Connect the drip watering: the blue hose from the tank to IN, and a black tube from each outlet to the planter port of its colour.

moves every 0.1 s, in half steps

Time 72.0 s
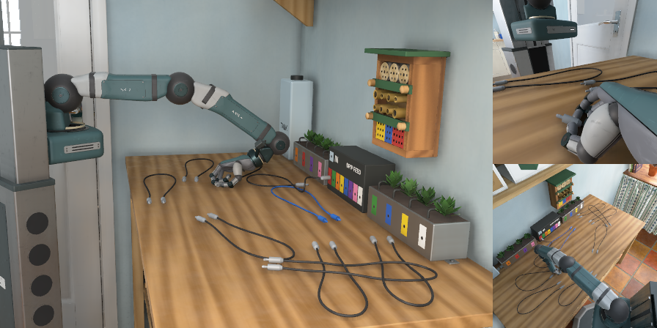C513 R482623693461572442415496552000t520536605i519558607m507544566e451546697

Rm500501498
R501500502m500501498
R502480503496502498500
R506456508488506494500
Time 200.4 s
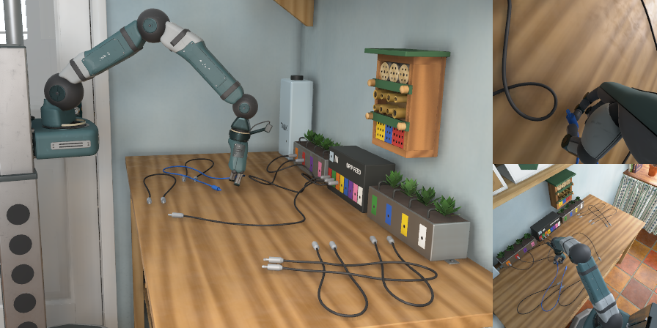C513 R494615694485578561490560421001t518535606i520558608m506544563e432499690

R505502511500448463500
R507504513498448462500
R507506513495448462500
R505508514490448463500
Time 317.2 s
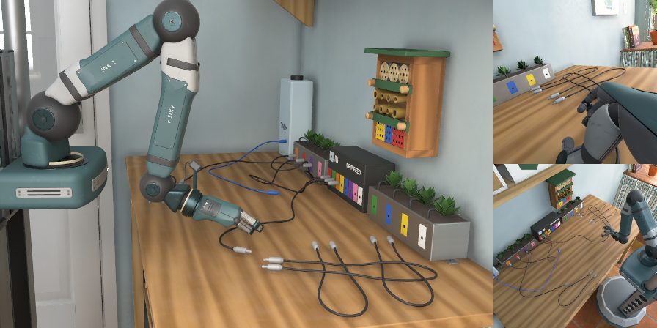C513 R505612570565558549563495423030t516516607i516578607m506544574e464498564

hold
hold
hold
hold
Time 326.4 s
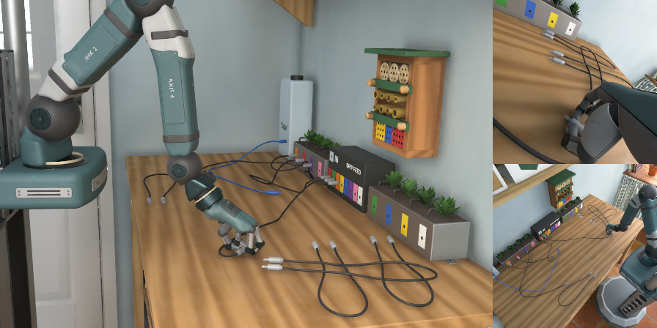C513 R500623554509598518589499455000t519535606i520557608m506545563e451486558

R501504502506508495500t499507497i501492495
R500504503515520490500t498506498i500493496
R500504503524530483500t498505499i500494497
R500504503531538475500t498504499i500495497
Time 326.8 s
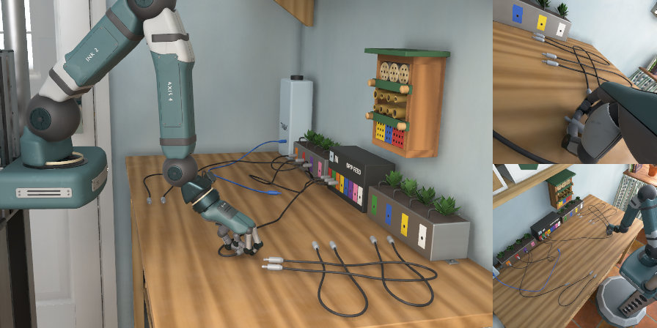C513 R501623555519595524583497445001t518535606i519557607m506545563e453487557

R498504501535542467500t500504499
R498506501536542462500t500503499i501496498
R500508500536536457500
R500508500533530457500m500500501
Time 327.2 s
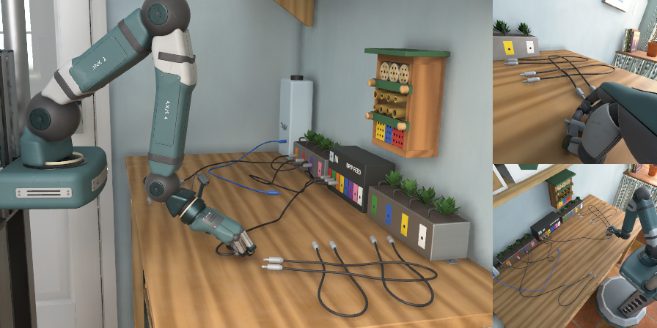C513 R501622555550579536564494423002t518534606i519557608m506545563e461497555

R500506500528522463500
R500506500522516469500t500502500m500500502
R500506500515510480500
Rt500504498i500497499
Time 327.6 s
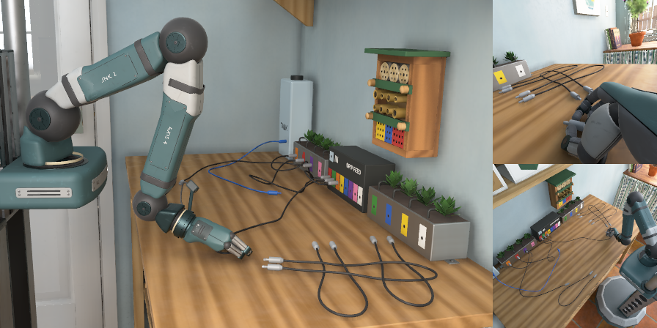C513 R502622555570560539553494415003t518533607i519557608m506545563e469509553

R502506499505502497500
Rm500499502
R503504500
Rm500500502
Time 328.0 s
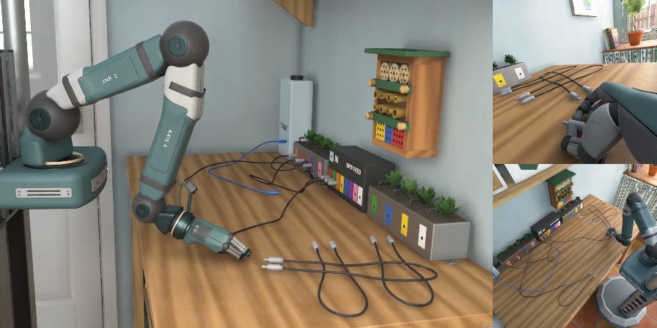C513 R502622555571558539552494415003t518533607i518557608m507545564e469510553

Rt499502498i500500499m500500502
Rt499500499i499504500m500499508
Rt499498500i499506500m500499506
Rt499498500m500499510
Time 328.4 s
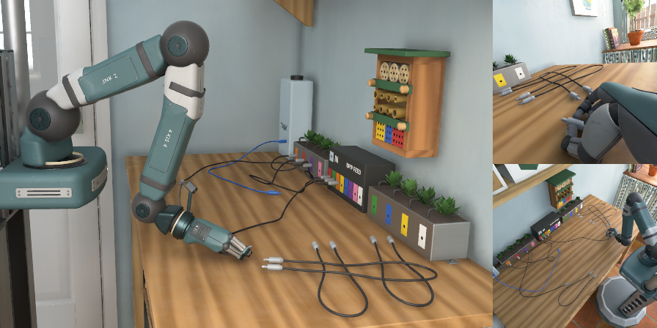C513 R502622555571558540552494415004t518533607i518560608m507544568e469510553

Ri500503500m499500507
R502504499500500503500t500498500i500501500m499500508
R498504497496498508500
R494502495494498512500m500501506
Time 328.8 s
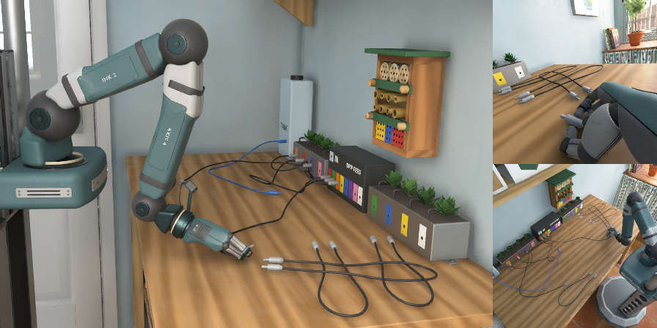C513 R501622555570560539553494415007t518531607i518563608m506542573e469509553

R492502496493496515500m500502505
R493502497495496513500t500501500
R496502498i500499500
Ri500498499
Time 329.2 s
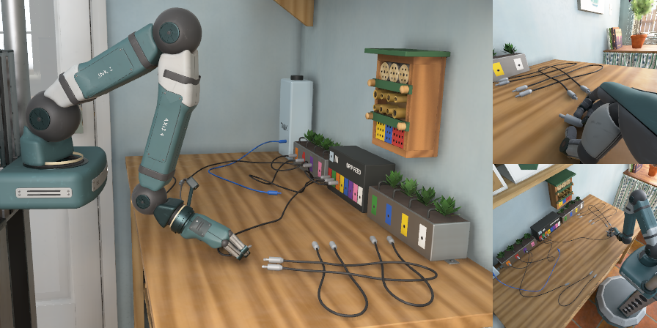C513 R500622554563568537555494417008t518531607i518564608m506543577e466504553

Rm500501501
hold
Rt500504500i500499500m500501498
Rm500500498
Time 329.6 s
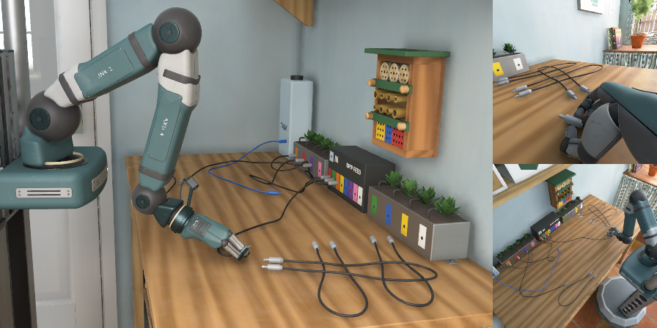C513 R499622554563568537555494417007t518531607i518563608m506544577e466504553

Rm500500498
Rt500502500
Rt500502500
Rt499500500
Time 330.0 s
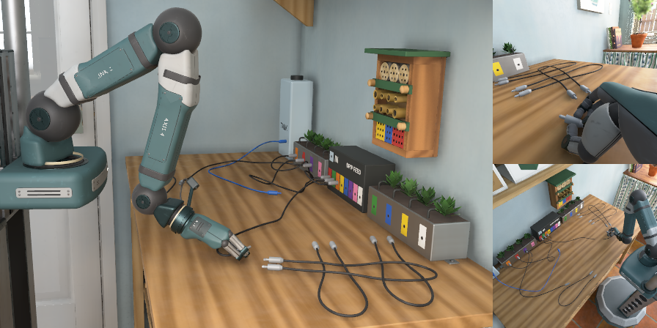C513 R500622554563568537555495417003t518535607i518563608m506544574e466504553

Rt500499499i501497499m500500499
Rt500502498i501494498m500500497
Rt501505496i502491496
Rt501507496i501492496m500500497
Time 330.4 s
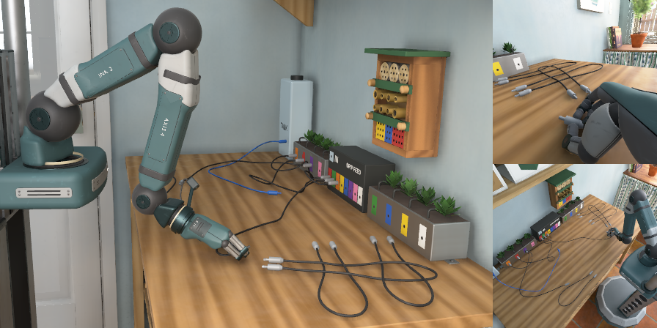C513 R500622554563568538555495417001t518536606i519559607m506544572e466504553

Ri501493497m500500497
Rm500500497
Rm500500497
Rt500507497i501493497m500500497
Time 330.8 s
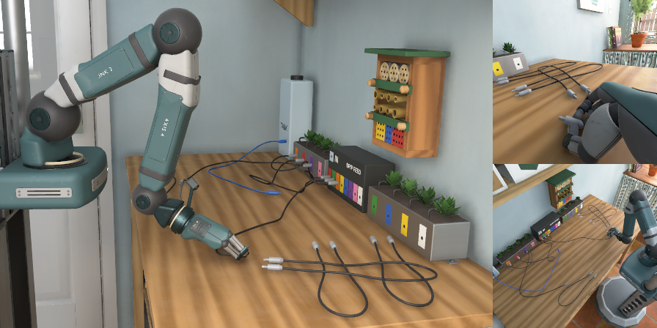C513 R500622554563568538555495417000t518536605i518559607m506544569e466504553

Rm500500497
hold
Rm500500497
hold
hold
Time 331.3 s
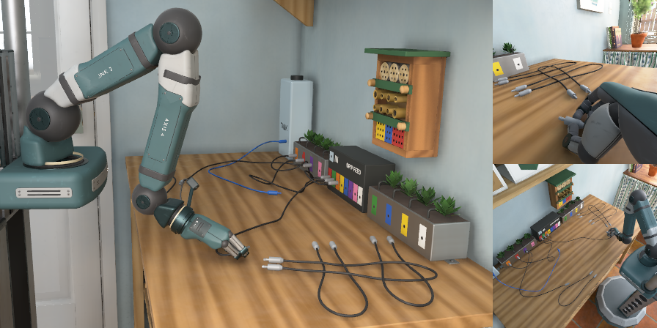C513 R500622554563568538555495417000t518536605i518559607m507544565e466504553

R501500502m500501498
hold
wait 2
Rt501510495i502490495m500500501
Rt503518489i504483489m500500502
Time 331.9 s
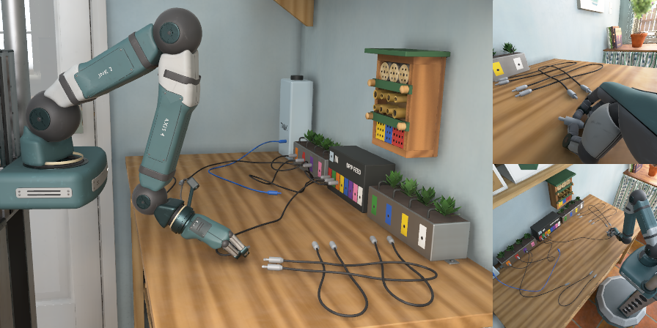C513 R500622554563568538555495417001t518536606i518559607m507545563e466504553

Rt504524483i505477484m500500501
Rt504525483i506477483
Rt503524484i505478484m500500499
R503500500t503521487i504481487m500500498
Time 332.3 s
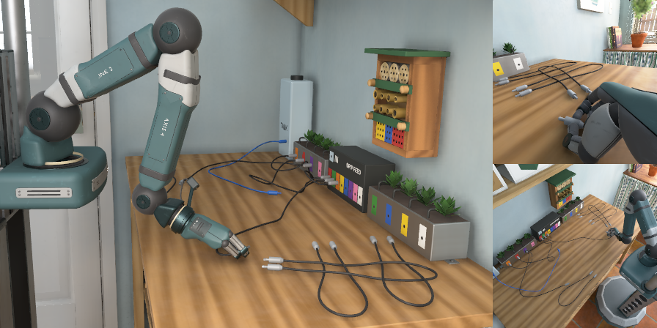C513 R500622554563568538555495417000t518537606i518559608m507545563e466504553

R518490497t502517490i503484490m500501497
R535474497t502513492i503487492
R543458511507498503500t502512493i502488493m500500499
R545448532513498505500m500500501
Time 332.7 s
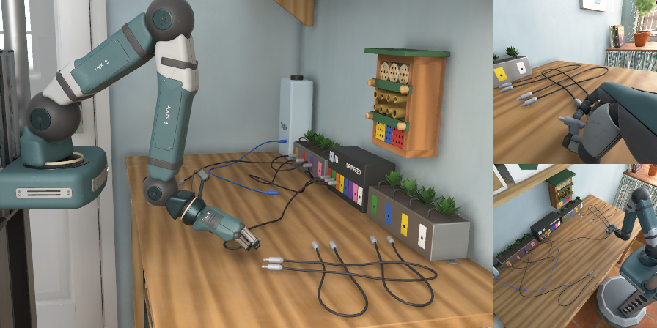C513 R507616556562567541556498417001t518537606i518559608m507546561e462497555

R548446554523498511500
R555452569528498515500
R564468575532500517500t502513492i503487492
R574482575530502518500t502516490i503485490m500499501
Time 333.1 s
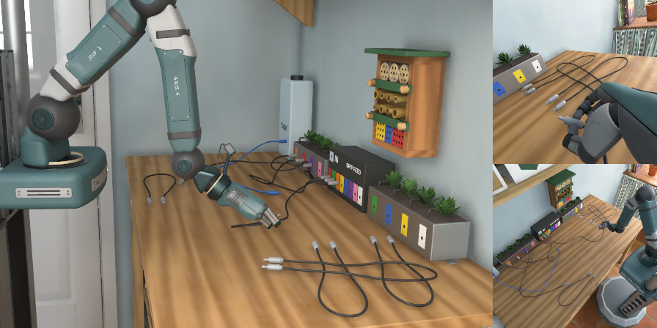C513 R518608570555563554555521419001t518537606i518558608m506546562e452486565

R580494573528504519500t503518488i504482488
R581500572527506520500t503521486i505480486
R583504571525508521500t503523484i505478484
R582504569522510521500t504525482i506477482
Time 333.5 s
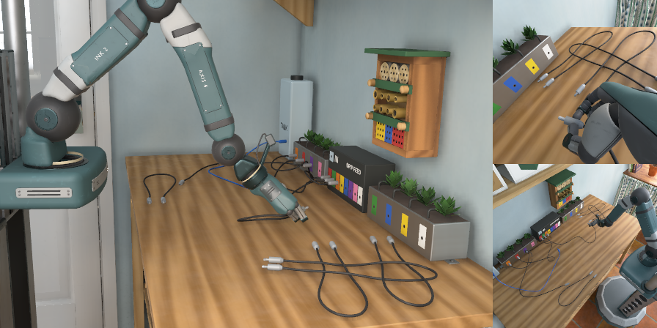C513 R536607585550560563546543422000t518537606i518559608m507545563e453487572

R582504569522512521500
R582504569521514522500
R583504571519516523500
R582504569516516523500
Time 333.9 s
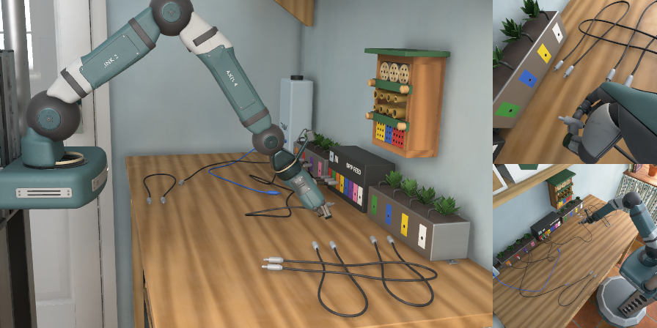C513 R553608600547559566530560426000t518537606i518559608m507545563e459494578

R580506563514516519500
R576508554510514515500
R568514540507510510500
R560520526503504505500
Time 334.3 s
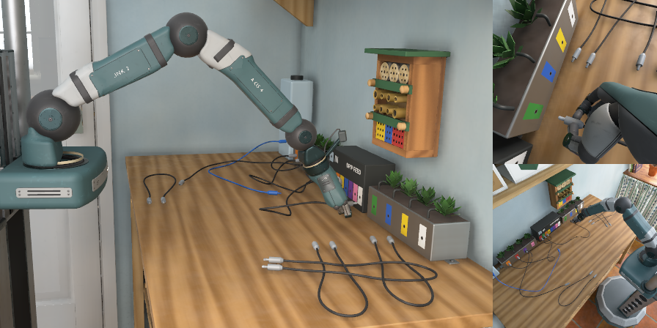C513 R568611610547559566517567428000t518537606i518559608m507545563e467505584

R550522515
R543518511
R525512504t504523483i506477483
R508504501t503520486i505480486m500501499
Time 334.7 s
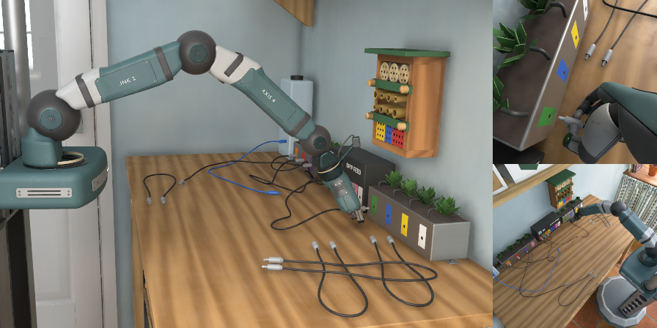C513 R575614613546559566517567428000t518537606i518559608m507545563e472515585

Rt503516490i504483489m500501498
Rt502513493i503487492
Rt502512493i503488492
Rm500500501
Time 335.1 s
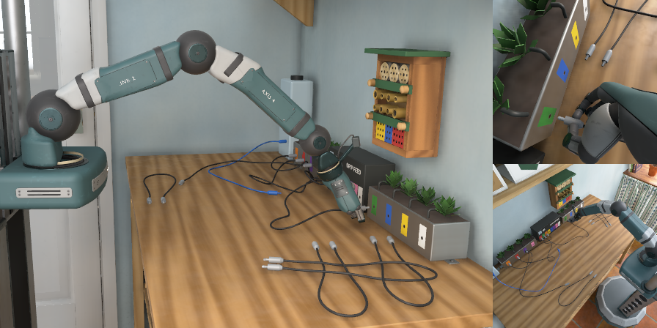C513 R575614613547559566517567428001t518537606i521559608m507546561e472515585

hold
hold
hold
hold
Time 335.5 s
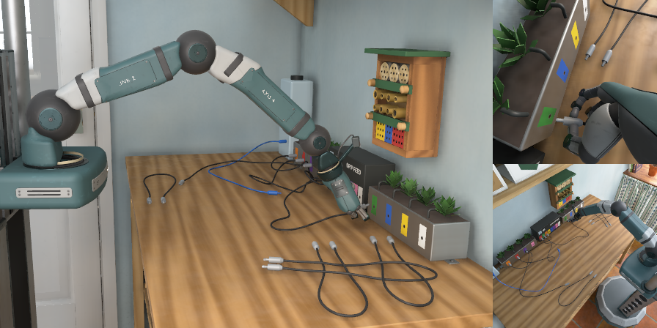C513 R575614613547559566517567428001t517536607i524558608m506546562e472514585

hold
hold
R507500503500512524500
R510498507501522549500t504513492
R511498509497524551500t505516490i497486491m500499501
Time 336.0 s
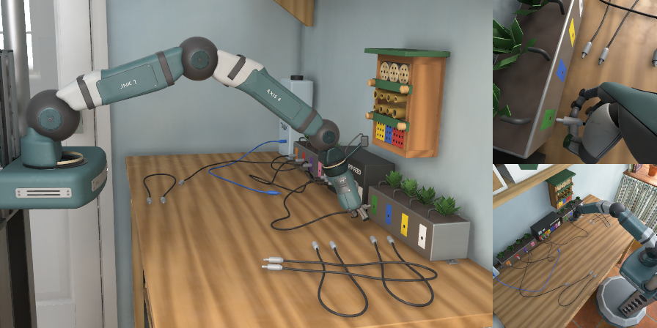C513 R576614613541566563500569428001t517536607i524558608m506546562e474520586

R509498506498514531500t505518488i497484489
R500498500500500500500t503520486i499482488
R489532508i502481487
Rt502519487
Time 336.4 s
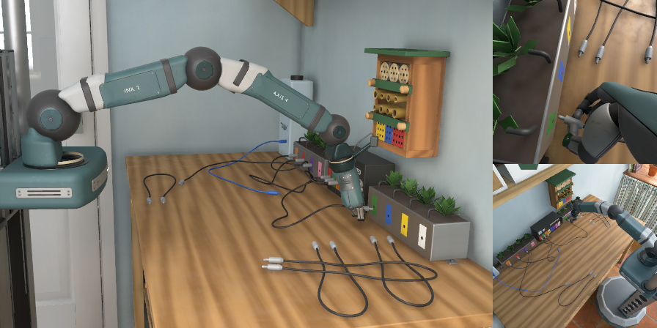C513 R577614613540568561493569428000t518537606i519558608m507545563e475524586

R494500502499498508500
hold
R500500500t502518488
R500500500t501515491i502485490m500501498
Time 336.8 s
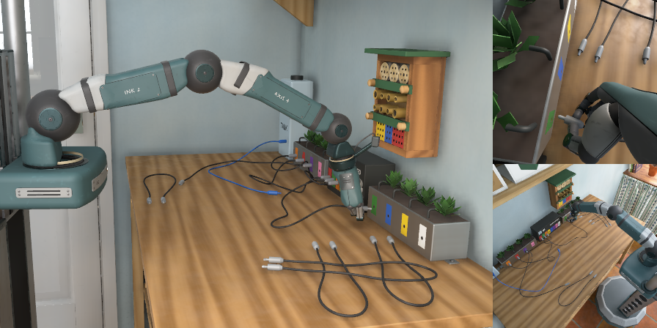C513 R576614613538570561491568428000t517537606i519558608m507545563e476525587

R494500499t501513492i502486491m500501499
R490500497t501511494i502488493
R488500497
R490500497500500500500
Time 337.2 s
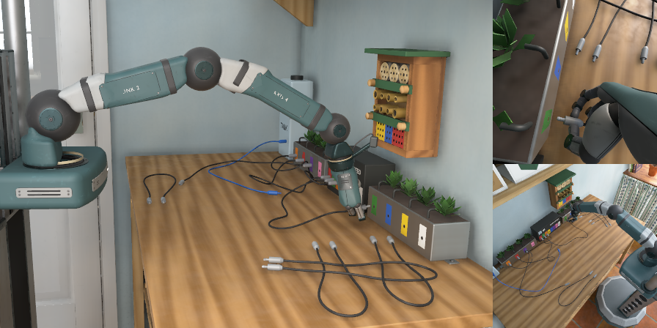C513 R575614613537570561491568427000t515537606i525557607m507546562e475523586

Ri496491495
hold
hold
Ri499490494m500499501
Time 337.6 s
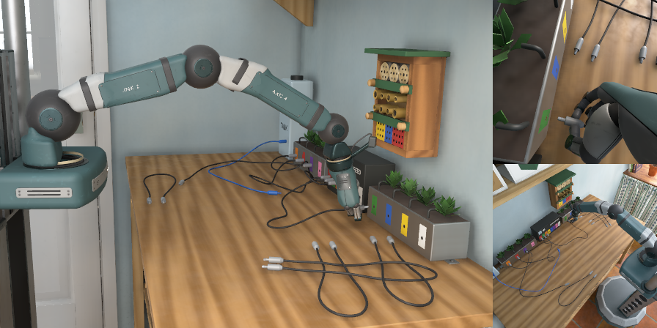C513 R574614613537570561491568427000t515537606i520558607m507546562e475523586

hold
hold
Ri503488493
hold
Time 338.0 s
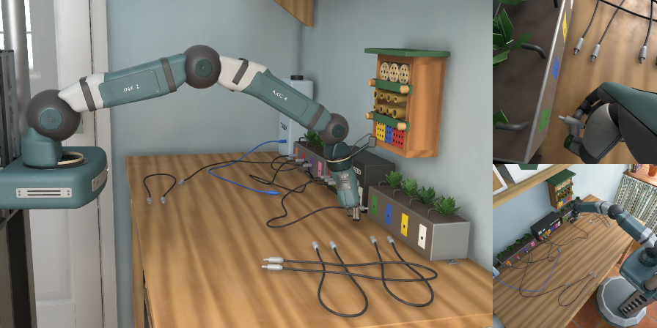C513 R574614613537570561491568427000t516537606i520558607m507545563e475523586

hold
Ri495492496
hold
hold
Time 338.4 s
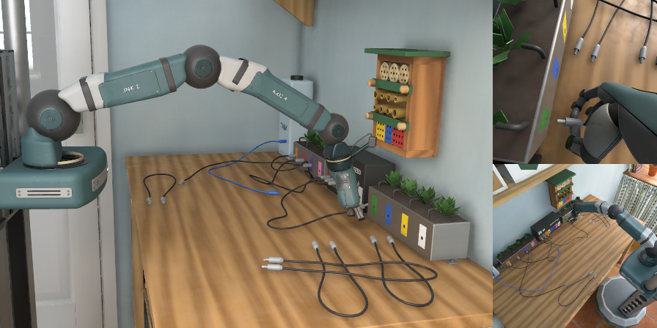C513 R574614613537570561491568427000t514537606i522557607m507545563e475523586

Rt505512493i499490493
hold
hold
hold
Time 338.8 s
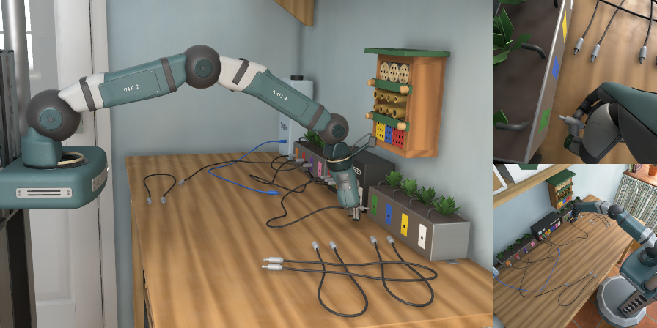C513 R574614613537570561491568427000t516537606i518558607m507545563e475523586

R510496503497484495500
R519494506493470493500
R520496503494476495500
R515498504t502511494i502488493
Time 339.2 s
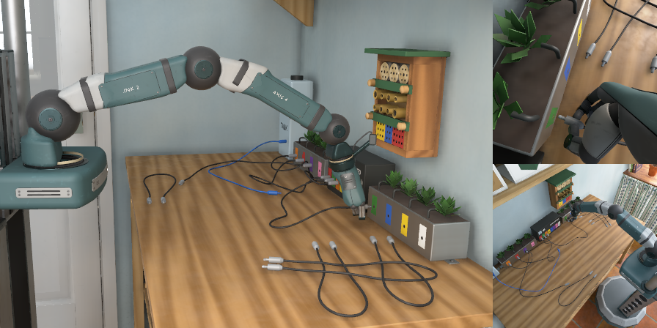C513 R576613613534569564503567426000t516537606i518558607m507545563e475522586

R501502502497500507500t503513492
hold
R500498500500500503500
hold
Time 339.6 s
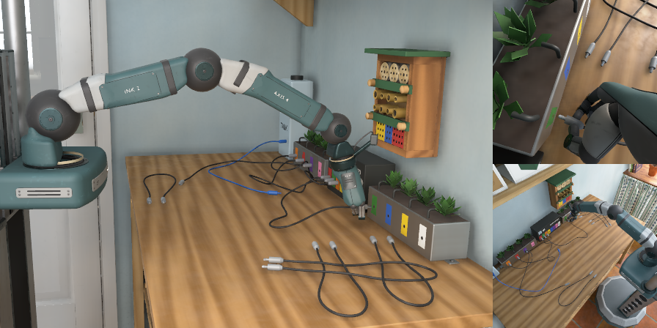C513 R576614614532570563502566425000t516537606i518558607m507545563e475524586

R500500500
R499500498t503515491i503486491
R493500497t503512494i502489494m500500499
R490500497
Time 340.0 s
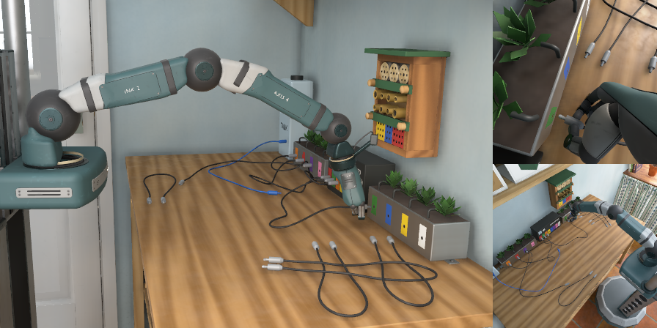C513 R576614614532571563501566425000t516537606i518558607m507545563e475524586

R489500498
R490500497
hold
hold
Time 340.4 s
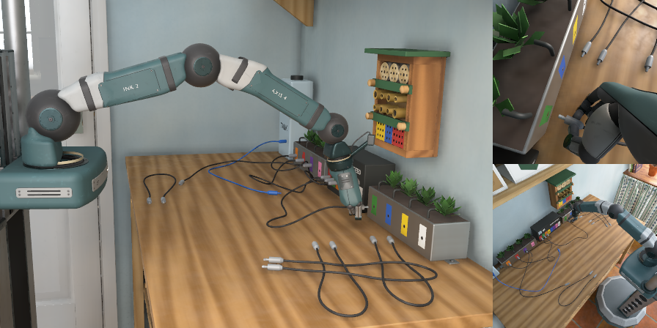C513 R574614613532571563501566425000t516536606i518558607m507545562e475522586

hold
hold
hold
R510500503498490494500
R518500504496480488500
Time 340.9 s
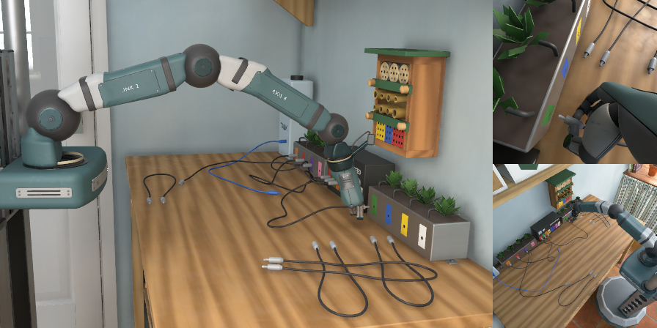C513 R575614614531570564506566425000t517536606i518558607m507545562e475522586

R518502504
R515500504
R512500503
R511498502
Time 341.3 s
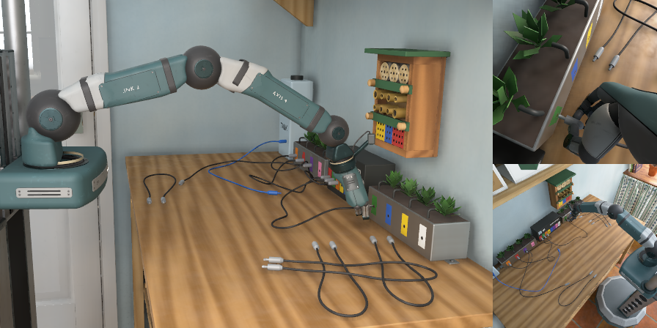C513 R578613614531569565512565425000t517536606i518558607m507545562e475523586

R501500502
R501502502500500503500
R500500500
hold
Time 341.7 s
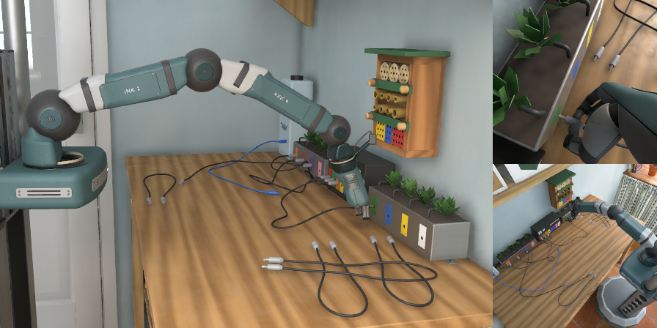C513 R578614614530570565511565425000t517536606i518558607m507545562e475524586

hold
R496500498
R490498497
R489498498
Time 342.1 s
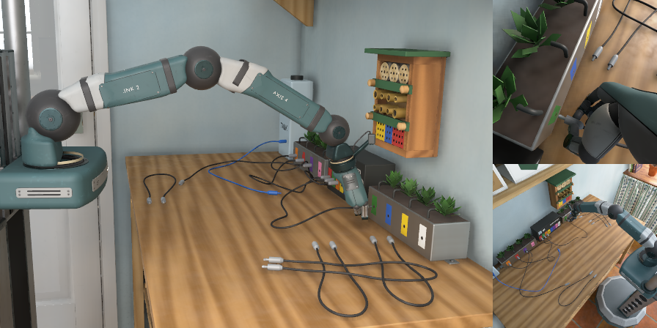C513 R577614614530570565511565425000t517536606i518558607m507545562e475523586

R489500498
hold
hold
hold
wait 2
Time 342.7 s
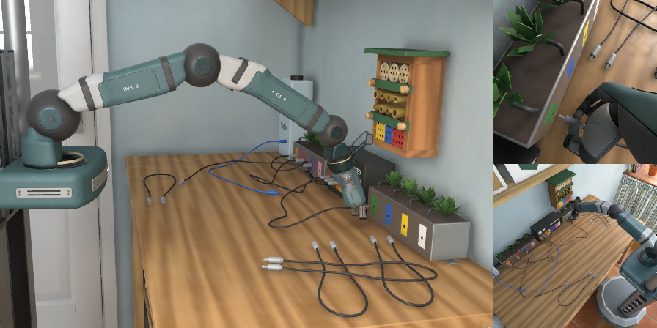C513 R576614614530570565511565425000t517536606i518558607m507545562e475522586

R507500500
R516500501500498500500
R517500503
R514500502
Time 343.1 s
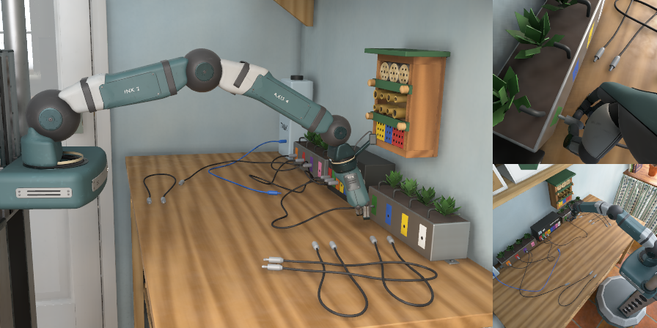C513 R578614614530570565512565425000t517536606i518558607m507545562e476525586

R511496502
R508498501
R508498501t503513493i503488493m500500501
Rt503516491i503485491
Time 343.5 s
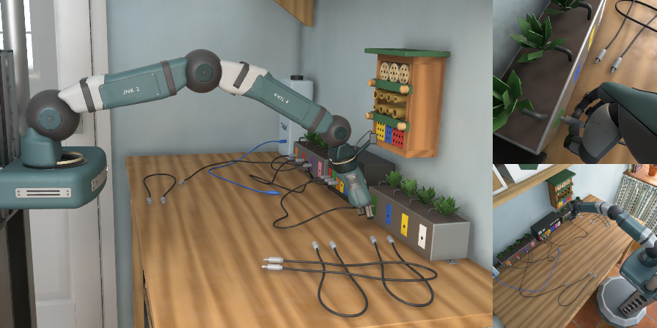C513 R579613613532569565514564425000t516537606i523559608m507545562e476525586

Rt504518488i502482488
Rt505520486i497481486
R501498509499500508500t507523484i502477483
R497500507t507524482i504476481
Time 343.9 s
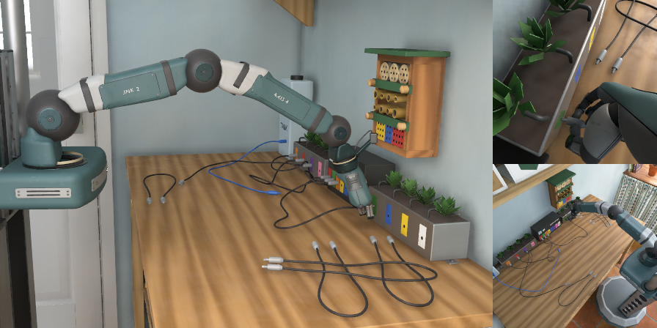C513 R580613614533568565513565425000t515538605i519559608m507545563e476525586

R494500502
R492500496
R490500493i505477482
Rt506520486i504479485m500501499
